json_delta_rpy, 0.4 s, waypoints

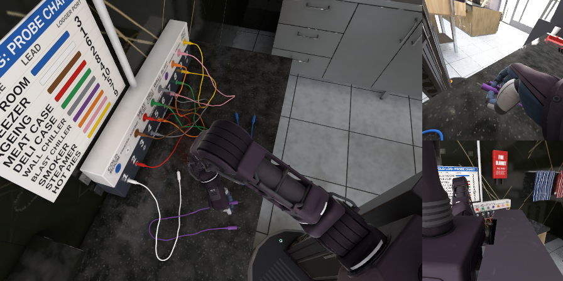R 156 -397 66, -34 25 -90, 59 80 0, 2, tips 15 28 89, 16 48 91, 5 37 53, -9 36 47, -18 35 43. Base. Camera 343 -247 903, -31 -39 -87, -75 66 -3

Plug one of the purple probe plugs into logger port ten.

{"arm": {"position": {"x": -0.4, "y": 0.2, "z": 0.2}, "rotation": {"roll": 0.0, "pitch": -0.1, "yaw": 0.0}, "grip": 0.00, "thumb": {"thumb_x": 0.7, "thumb_y": 4.5, "thumb_z": -1.9}, "index": {"index_x": 0.8, "index_y": -5.4, "index_z": -2.9}, "middle": {"middle_x": 0.0, "middle_y": 0.0, "middle_z": 0.1}, "ring": {"ring_x": -0.2, "ring_y": 0.2, "ring_z": -0.4}, "little": {"little_x": 0.7, "little_y": -1.0, "little_z": 1.2}}, "base": {"forward": -66.7, "left": -29.8, "turn_left": 2.4}}
